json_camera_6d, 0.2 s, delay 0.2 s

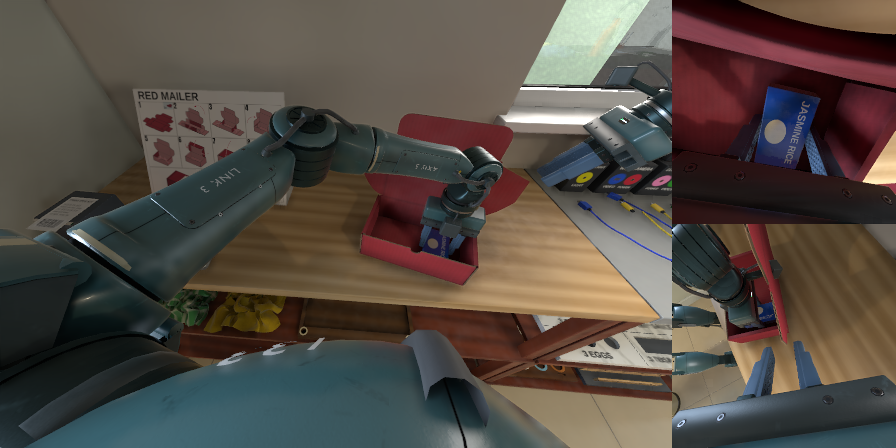R 402 -93 422, -52 46 72, 37 -64 68, 26. L 243 50 539, 0 69 72, 92 27 -27, 54. Base. Head 21 46. Camera 446, 0 -70 -72
{"right": {"position": [0.402, -0.093, 0.422], "rotation": [-0.769, -0.617, -0.166, 0.367, -0.640, 0.675], "gripper": 0.026}, "left": {"position": [0.243, 0.050, 0.539], "rotation": [0.382, -0.667, 0.640, 0.924, 0.273, -0.267], "gripper": 0.054}, "base": [0.000, 0.000, 0.000], "head": [0.360, 0.800]}

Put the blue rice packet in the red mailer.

{"right": {"position": [0.402, -0.093, 0.422], "rotation": [-0.769, -0.617, -0.166, 0.367, -0.640, 0.675], "gripper": 0.026}, "left": {"position": [0.242, 0.050, 0.538], "rotation": [0.381, -0.667, 0.640, 0.924, 0.273, -0.266], "gripper": 0.067}, "base": [0.000, 0.000, 0.000], "head": [0.359, 0.800]}
